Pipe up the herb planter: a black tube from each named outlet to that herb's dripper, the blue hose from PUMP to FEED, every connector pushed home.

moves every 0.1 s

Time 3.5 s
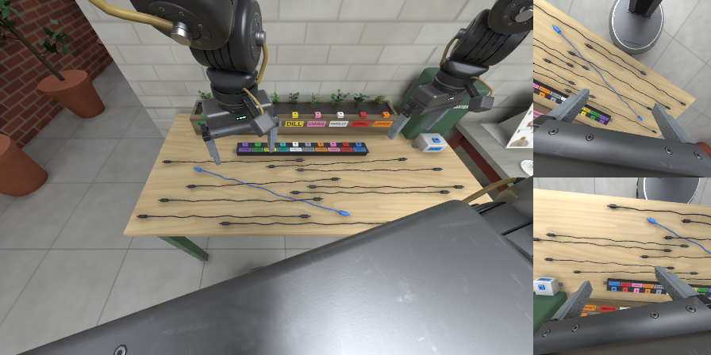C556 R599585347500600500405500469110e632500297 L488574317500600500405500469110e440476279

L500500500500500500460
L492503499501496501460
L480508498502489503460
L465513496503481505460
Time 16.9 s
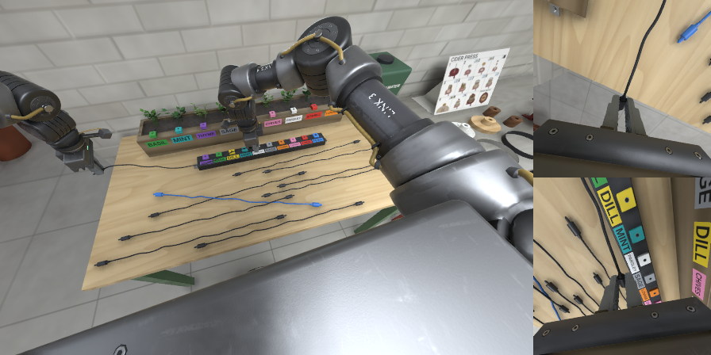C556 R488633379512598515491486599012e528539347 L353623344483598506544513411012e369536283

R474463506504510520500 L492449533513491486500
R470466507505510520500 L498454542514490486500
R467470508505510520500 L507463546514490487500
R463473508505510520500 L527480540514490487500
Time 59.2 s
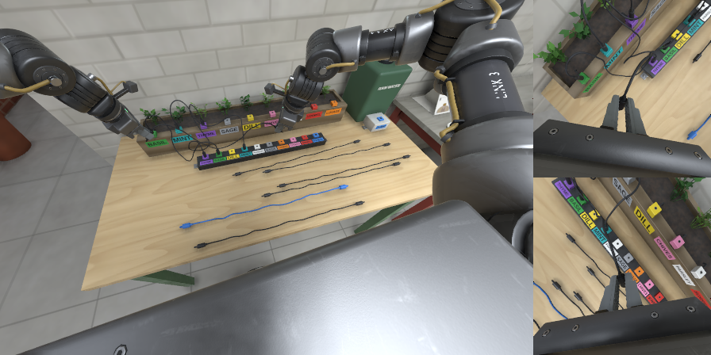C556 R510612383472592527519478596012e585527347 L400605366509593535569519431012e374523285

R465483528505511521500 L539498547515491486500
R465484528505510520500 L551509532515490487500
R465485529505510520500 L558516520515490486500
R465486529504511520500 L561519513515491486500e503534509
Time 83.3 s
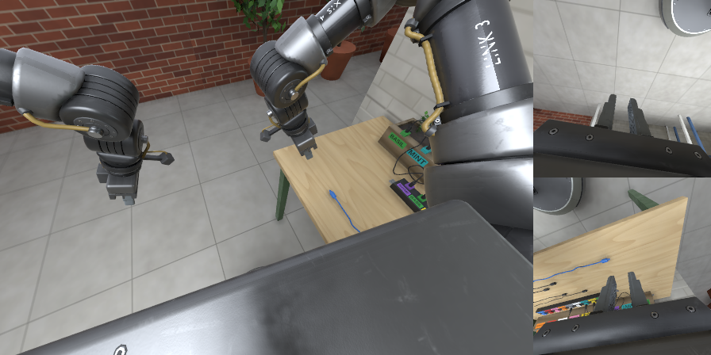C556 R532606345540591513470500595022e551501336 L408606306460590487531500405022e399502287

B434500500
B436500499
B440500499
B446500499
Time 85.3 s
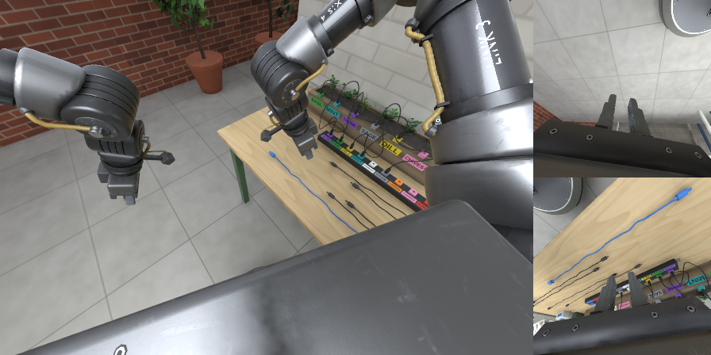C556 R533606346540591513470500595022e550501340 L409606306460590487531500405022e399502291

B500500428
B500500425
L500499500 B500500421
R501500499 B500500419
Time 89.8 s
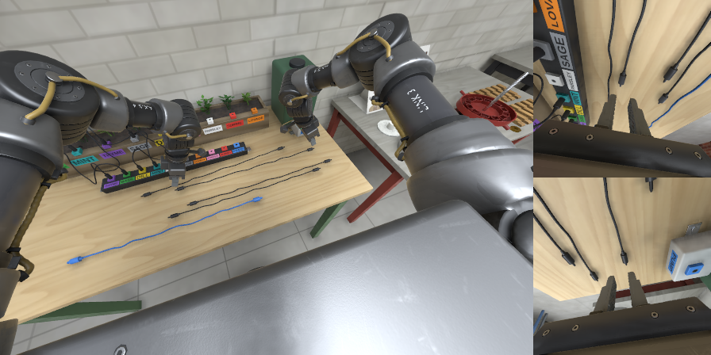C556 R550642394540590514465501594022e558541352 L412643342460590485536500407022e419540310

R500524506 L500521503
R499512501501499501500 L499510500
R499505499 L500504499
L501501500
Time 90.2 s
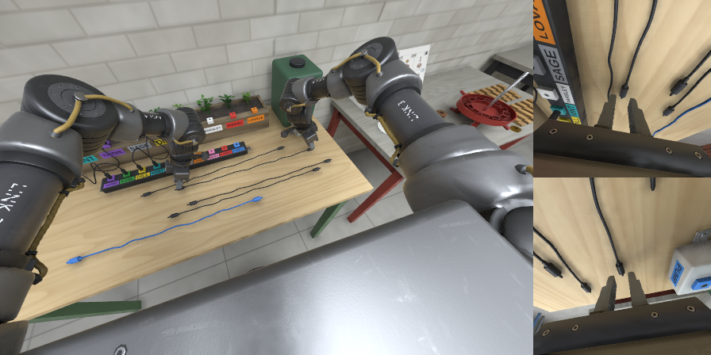C556 R551648396539591515464500593022e558548353 L412648343460591485536500407022e420546311

hold
L500500500
hold
hold
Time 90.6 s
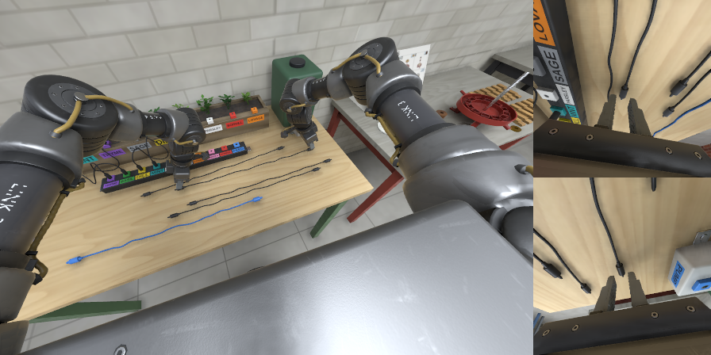C556 R550649396539591516464500593022e558548353 L413649343460591485536500407022e420546311

hold
R500500500
L500499501
hold
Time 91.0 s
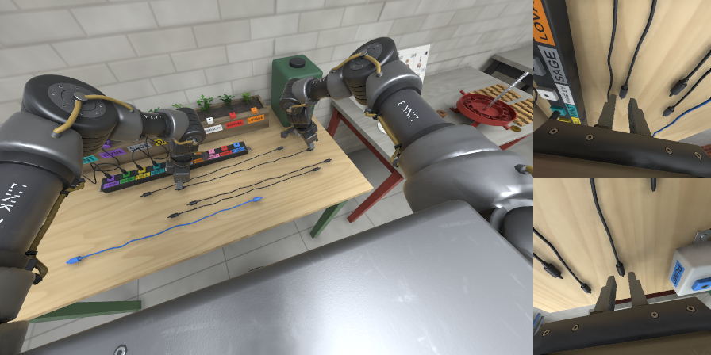C556 R550648396539591516464500593022e558548353 L413648343460591485536500407022e420546311

R500500500
hold
hold
R500507500 L500508499500499499500
R500515499499499499500 L501515498
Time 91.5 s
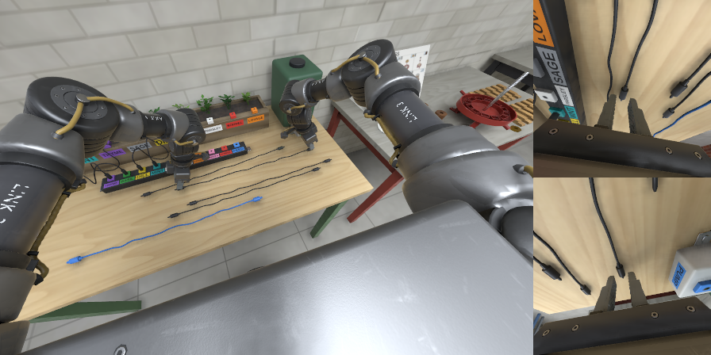C556 R551651396539591515464500593022e557549353 L413650343461591485536500407022e420547311

R500517499e498519500 L500517498e499519501
R500513500 L500514500e499518500
R502507500 L500508500e499511500
hold
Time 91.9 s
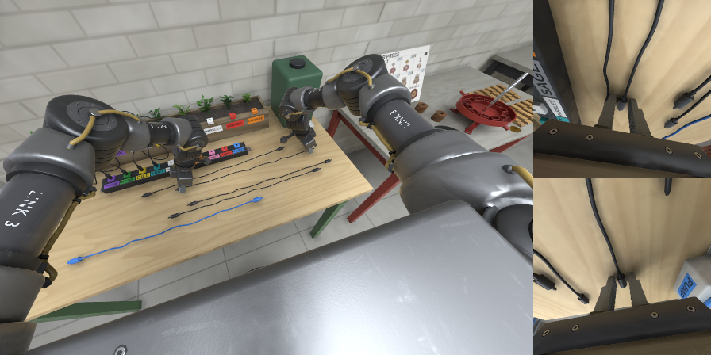C556 R551656396540590515463501593022e557555352 L413656342461591485537500407022e420554311

R500500499
hold
L499500500
hold
hold
L500500500
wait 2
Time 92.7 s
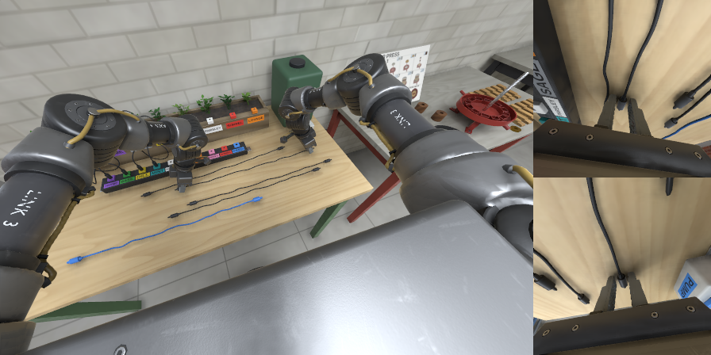C556 R551656396540590515463501593022e557555352 L413655343461591485537500407022e419553311

R500500500500500500478 L499500500499500500478
hold
L500500500
hold
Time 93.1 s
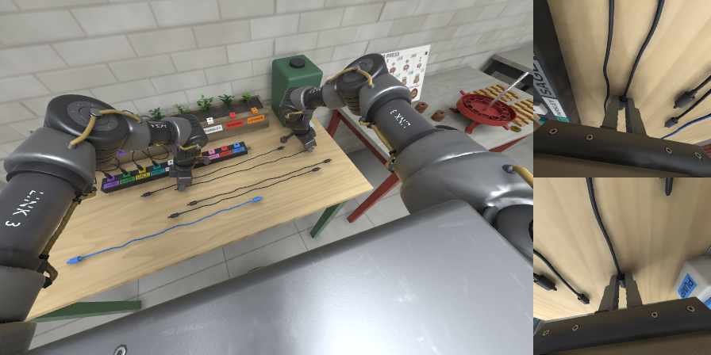C556 R551656396540590515463501593012e557555352 L413655343461591484536499407012e420554311

hold
hold
R500497500500500501500 L500498500501500500500
R499485501501502503500 L501491500502499499500
R496470502501504507500 L500481501504497497500
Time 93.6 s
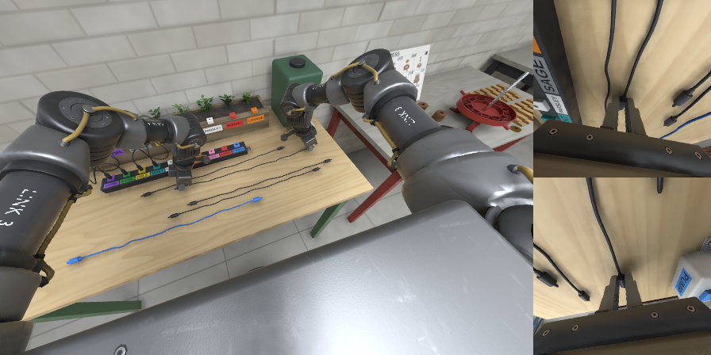C556 R550651396537592515465499594012e558553352 L413653342462591485537501407012e419552310

R488455505501506512500 L500471505509494492500
R481445509502508516500 L501465509513492489500
R475442512503509518500 L502461513515491487500
R470444515503509519500 L502461515515490487500
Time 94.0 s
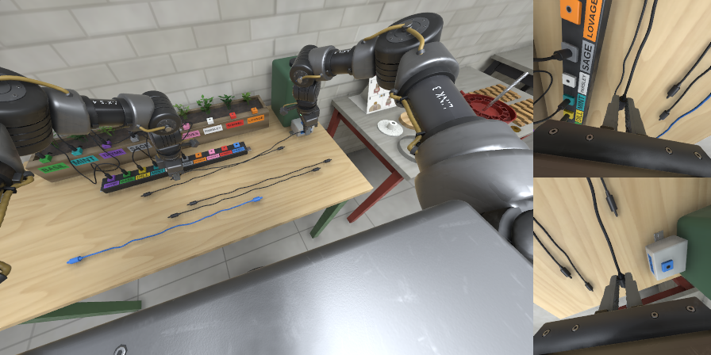C556 R542629401517597515478489597012e569538352 L413638347478598500549511414012e403539306

R463450519502510520500 L503462518516490486500
R457456523502510520500 L503464520516490486500
R450462526503510520500 L503465524516490486500
R446468526503509520500 L503468527516491487500
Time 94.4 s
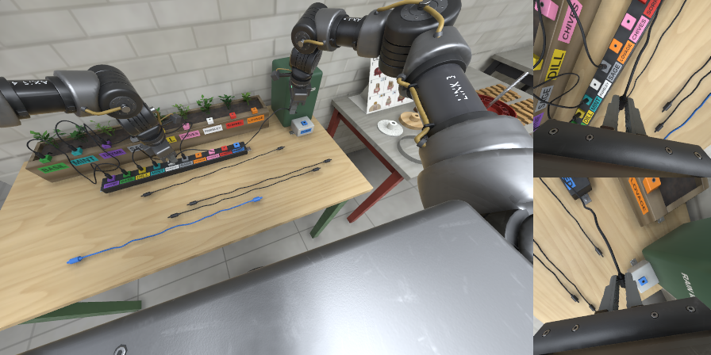C556 R522611411490598518497482598012e568531351 L415623357496598522564519426012e387530297

R441475522503509520500 L504470530516491487500
R438482516503510520500 L505472534516490486500
R437493503504510520500 L506476535516490486500
R436502491504510520500 L505479536516490487500
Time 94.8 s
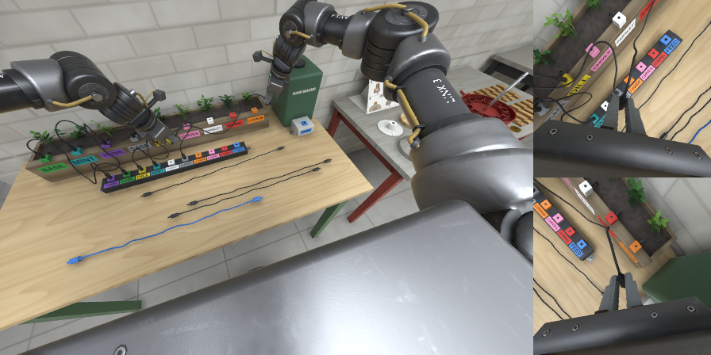C556 R496604415466590526517479596012e561534352 L417611371510589544578520441012e379531291

R438510481503510521500 L506480537517490487500
R441515476503510520500 L505483537516490487500
R441518472503510520500 L503485539516490486500e494517498
R442517472503509520500 L499489539516490487500e497520501
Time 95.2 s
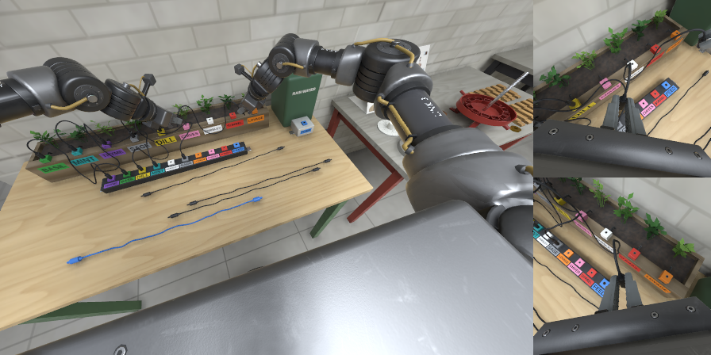C556 R470610405446576536536483592012e563547353 L418604387518574565589516458012e376537290

R442517472503509521500 L494495539517490487500e496525499
R443518472503510520500 L490501538517491487500e497532500
R444520472503510520500e490527496 L485509534516491487500e497539499
R449525474503509519500e477548490 L483518529515491488500
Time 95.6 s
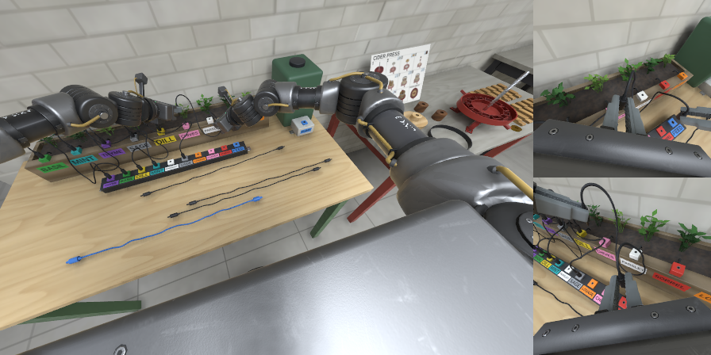C556 R447617394432556547552492585012e556562352 L413605403519553582596506474012e375549290

R463536479503508517500e483563484 L485526521513492490500
R480550483503508515500e489563480 L490532514509494493500
R493543489503505510500 L496528507505497497500
R500529494 L500519502
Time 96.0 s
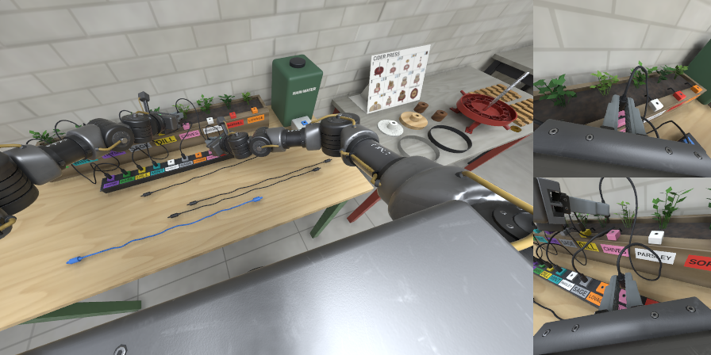C556 R438635388428543555560500580012e550585344 L409616408517542589598500481012e377564290

R501515497 L501510499
R500508497500500500500 L501504499500500500500
R500503499 L501502499
hold
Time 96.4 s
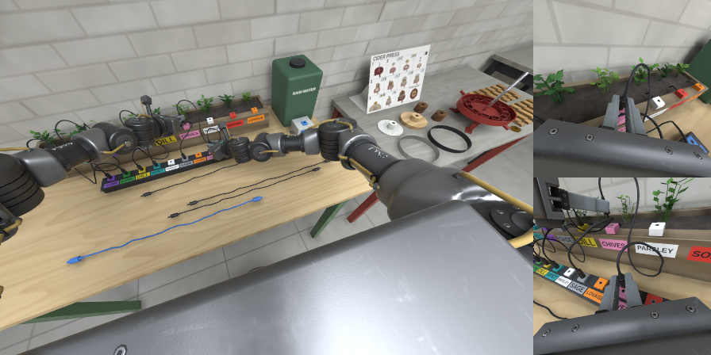C556 R438638388428543555560500580012e550588344 L410618408517542589598500481012e378566290

hold
hold
R500500500
hold
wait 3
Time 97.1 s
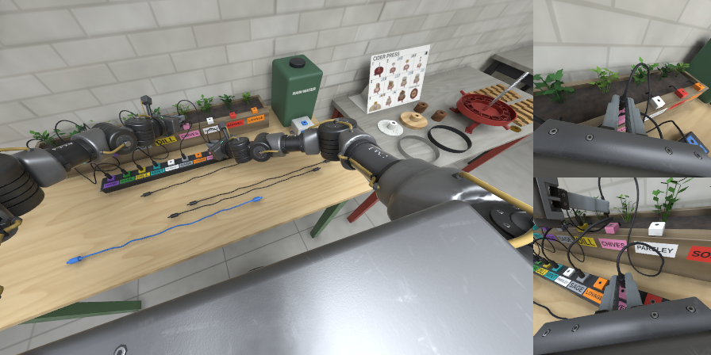C556 R438638388428543555560500580012e550588343 L410618408517542589598500481012e378566290

L500503500501500499500
L500506500502500499500
L500507500
L500504500
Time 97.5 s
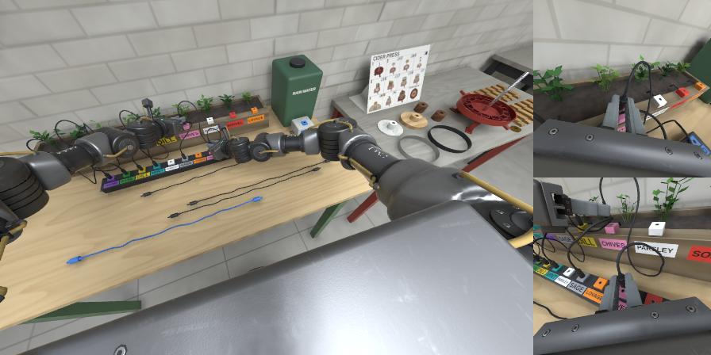C556 R438638388428543555560500580012e550588343 L410621408518540590598500481012e378568290

L502502497
L503500493
L503500490
L504500488
